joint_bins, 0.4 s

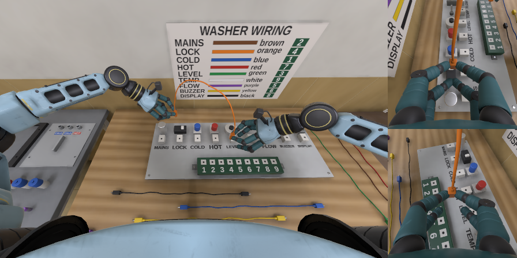R joints 88 88 -96 134 111 -48 48, 384 -163 154, 16 66 -73, 97 -24 0, 7, tips 19 -12 130, 19 11 130, -19 25 131, -19 -27 131. L joints 90 53 -97 97 125 -56 31, 505 98 154, 0 -68 -73, -100 0 0, 7, tips 19 13 130, 19 -11 131, -19 -4 130, -19 5 130. Torso joints 671. Base. Camera 136 1 560, 58 0 -82, -1 -100 0

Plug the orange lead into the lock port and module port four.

127 120 127 120 129 128 128 0 128 128 128 128 128 128 128 128 128 128 128 128 125 122 129 117 131 125 122 0 128 128 128 128 128 128 128 128 128 128 128 128 128 85 118 128
